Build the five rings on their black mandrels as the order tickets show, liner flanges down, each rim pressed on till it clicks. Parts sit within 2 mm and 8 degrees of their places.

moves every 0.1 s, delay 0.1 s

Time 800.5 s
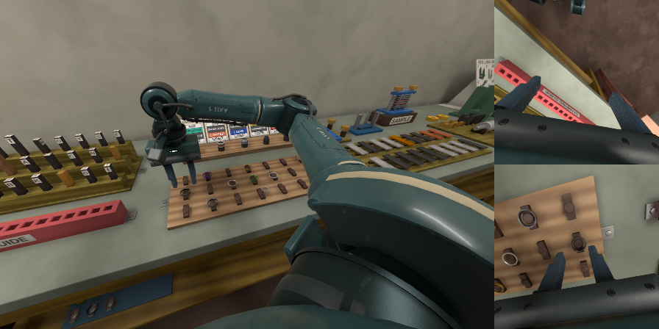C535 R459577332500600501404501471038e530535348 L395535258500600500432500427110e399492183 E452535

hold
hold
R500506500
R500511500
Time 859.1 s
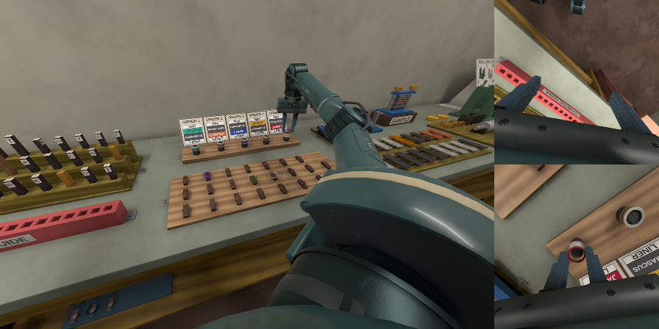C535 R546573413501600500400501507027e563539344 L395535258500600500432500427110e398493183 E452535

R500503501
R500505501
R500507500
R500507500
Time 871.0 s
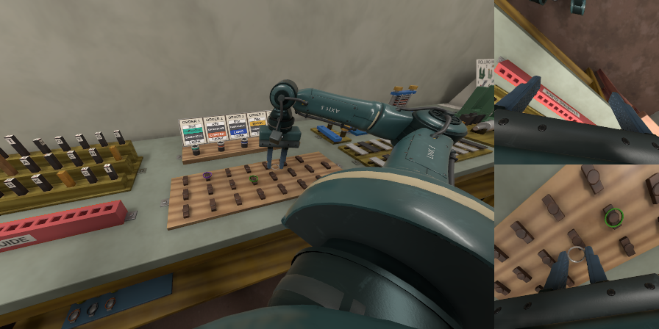C535 R525577357500600500400500506028e591536325 L395535258500600500432500427110e398493183 E452535

R518487551
R519492553
R519495554
R519497554
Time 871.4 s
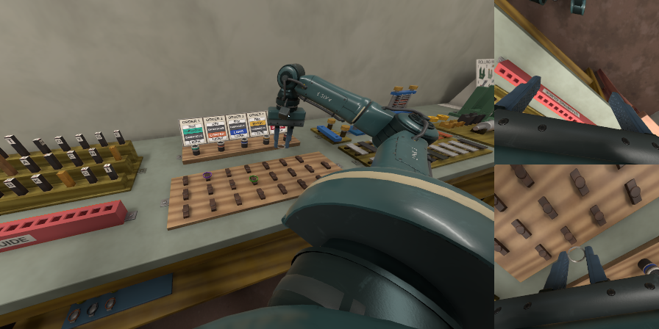C535 R533570378500600499400500507028e585540331 L395535258500600500432500427110e398493183 E452535

R518499553e470510520
R519502554e465506520
R518505551e463499519
R514508539e467498515
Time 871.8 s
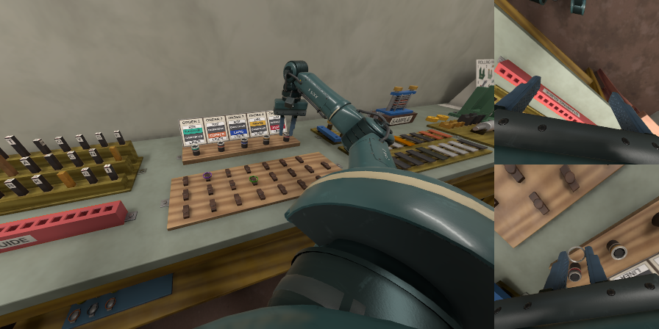C535 R541570401499600499400500507028e572545340 L395535258500600500432500427110e398493183 E452535

R509509527e476497510
R505507514
R502502506
hold
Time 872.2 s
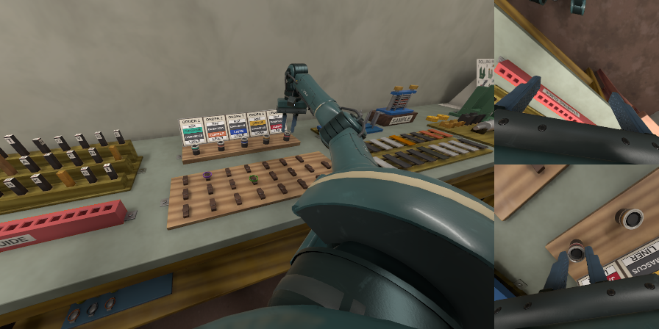C535 R546573413500600499400500506028e561543345 L395534258500600500432500427110e398493183 E452535

hold
R500502501
R500505501
R500505501
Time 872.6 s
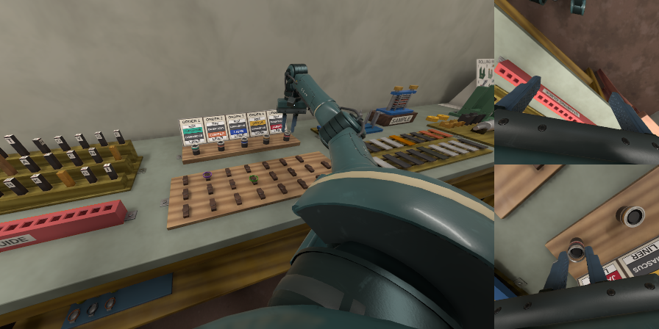C535 R546573414500600500400500507028e561543345 L395534258500600500432500427110e398493183 E452535

R500503501500500500505
R500502500
hold
hold
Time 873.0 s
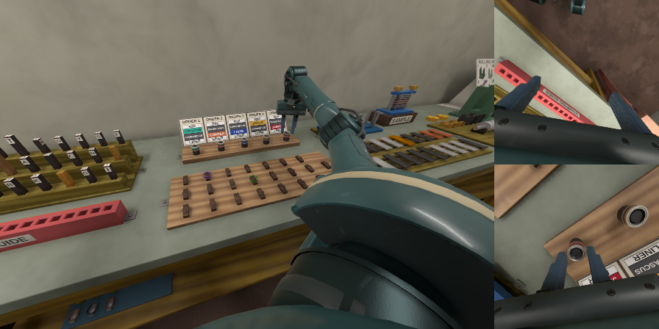C535 R546575414500600500400500506033e561544345 L395534258500600500432500427110e398493183 E452535

hold
hold
R500497500
R500495499
hold
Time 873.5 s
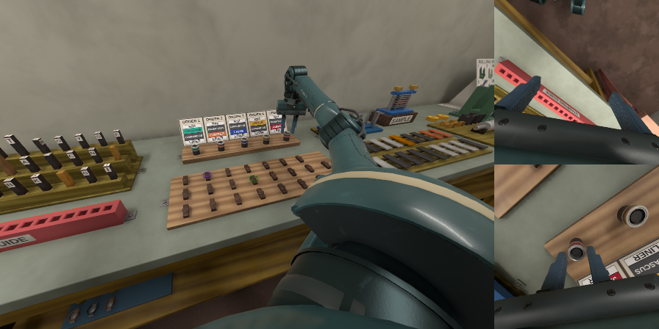C535 R546574414500600500400500506033e561544345 L395534258500600500432500427110e398493183 E452535

R500499499
hold
R500500500500500500487
hold
hold
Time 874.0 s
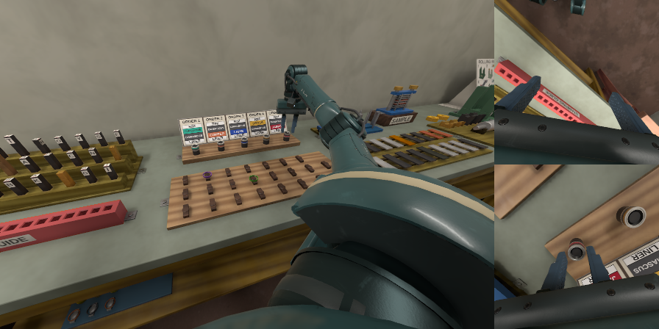C535 R546573414500600500400500506028e561543345 L395534258500600500432500427110e398493183 E452535

hold
R500502500
R500505500
R500508500
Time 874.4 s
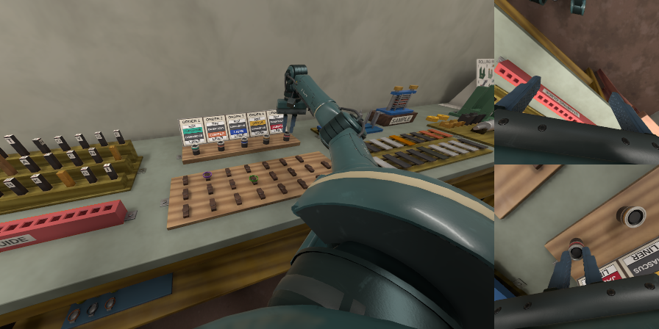C535 R546573414500600500400500506020e561543345 L395534258500600500432500427110e398493183 E452535

R500513500
R500518500
R501522501
R500524501
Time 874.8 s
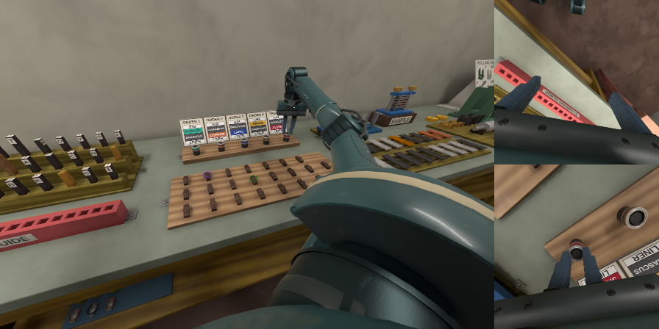C535 R546575414500600502400500506020e563544345 L395535258500600500432500427110e398493184 E452535

hold
hold
R500517501
R500510501
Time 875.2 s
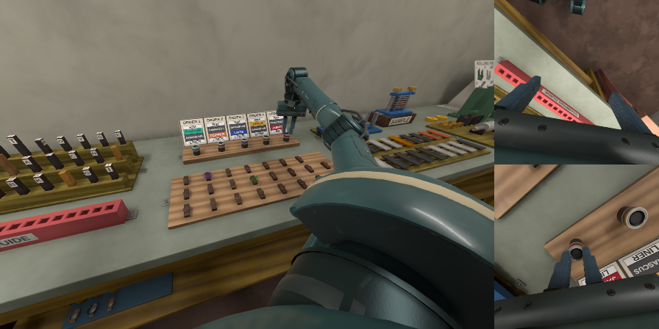C535 R546574415500600503400500506020e563544345 L395535258500600500432501427110e398493184 E452535

R500503501
R500495500498500500540
R501486499499500501540
R501479497500500501540
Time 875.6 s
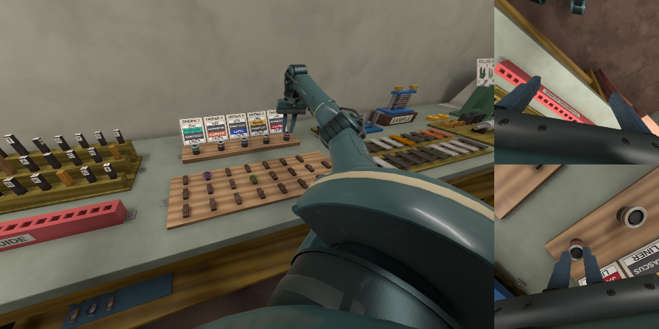C535 R546573413500600499400500506026e561543344 L395534258500600500432500427110e398493183 E452535

R502475493501500500540
R503472490e510483495
R504471489e515476492
R504473487e516476491
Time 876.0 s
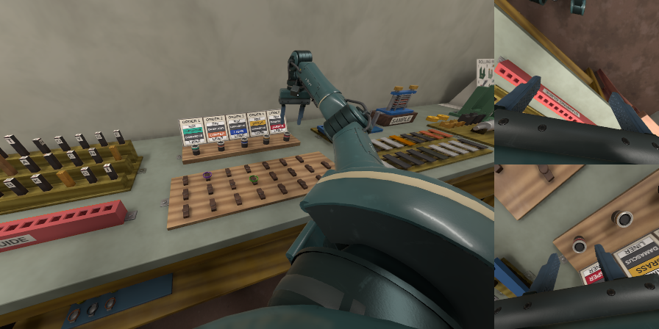C535 R547562410500600500400500506062e563539344 L395535258500600500432500427110e398493183 E452535

R504476486e515478491
R505478485e515478490
R505480486e514480489
R505483488e510484492
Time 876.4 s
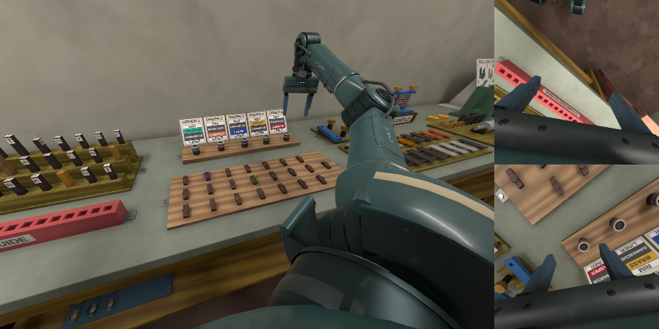C535 R548553405500600500400500506070e569529340 L395535258500600500432500427110e398493183 E452535

R503490492e506490495
hold
hold
hold
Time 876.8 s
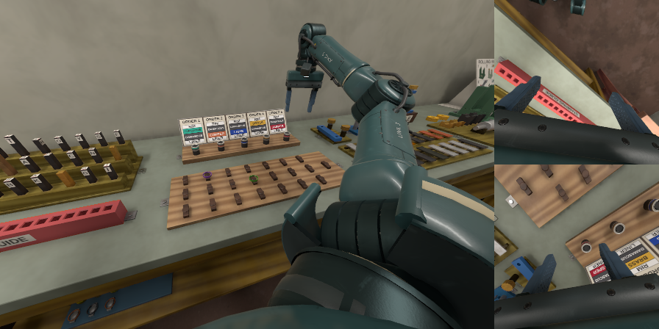C535 R549548402500600500400500506070e573524337 L395534258500600500432500427110e398493183 E452535

R501500500
hold
hold
hold
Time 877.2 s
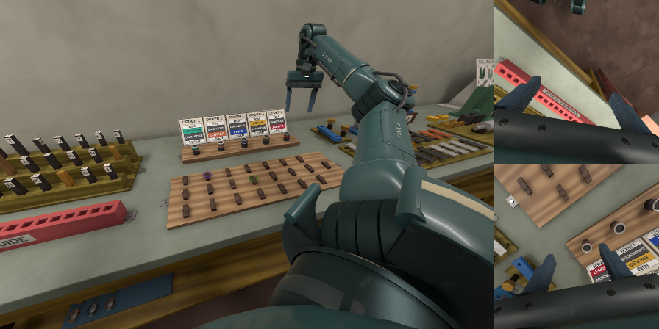C535 R550548402500600500400500506070e572524337 L395534258500600500432500427110e398493183 E452535

hold
hold
hold
hold
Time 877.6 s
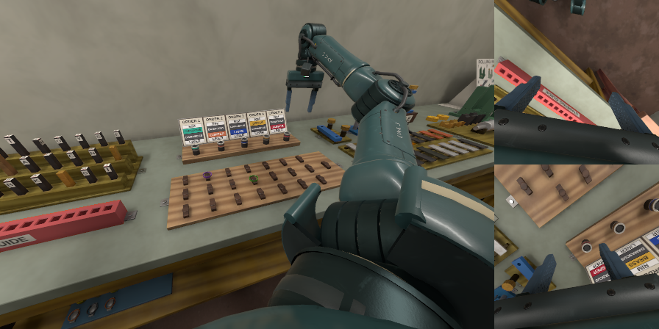C535 R550548402500600500400500506070e572524337 L395534258500600500432500427110e398493183 E452535

done
